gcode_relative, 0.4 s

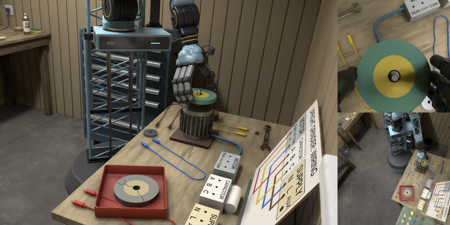R 630 205 176, 36 15 -92, 42 -91 1, 120, tips 0 -72 177, 30 70 179, 0 71 179, -30 69 179. Base. Camera 1642 -234 575, -87 28 -40, 28 96 7

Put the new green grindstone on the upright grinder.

G91 G1 X0.0 Y0.0 Z0.0 A0.0 B0.0 C0.0 S152.3
M100 (thumb) 0.0 -12.7 -1.8
M100 (index) 0.0 28.7 -17.5
M100 (middle) 0.0 20.8 -3.3
M100 (ring) 0.0 38.8 -20.6
